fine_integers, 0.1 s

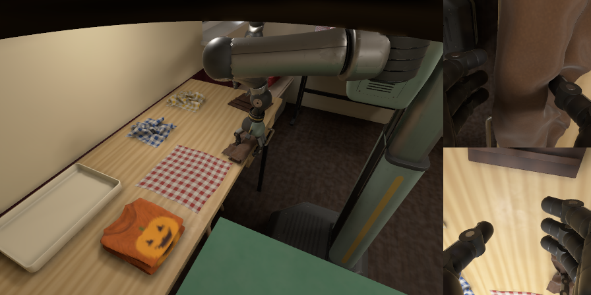R 529 -164 922, 15 -1 -99, -99 3 -15, 48, tips 0 -34 145, 23 32 146, 0 32 147, -23 32 146. L 405 74 792, 14 0 -99, 99 0 14, 61, tips 0 41 145, 23 -37 146, 0 -37 146, -23 -38 147. Base. Camera 173 842 1446, 32 -70 -64, -91 -42 1
52937,-16445,92189,-21155,21833,-1660,4838,0,-3390,14500,2303,3219,14634,0,3218,14653,-2303,3232,14650,40499,7415,79204,21539,21446,1451,6104,0,4128,14524,2303,-3738,14642,0,-3747,14637,-2303,-3759,14659,0,0,0

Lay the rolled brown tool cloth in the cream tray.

52944,-16451,92180,-21156,21834,-1660,4887,0,-3399,14504,2303,3199,14636,0,3210,14654,-2303,3196,14651,40459,7421,78876,21183,21118,2002,6013,0,4014,14519,2303,-3774,14645,0,-3665,14639,-2303,-3731,14655,2,-1,1
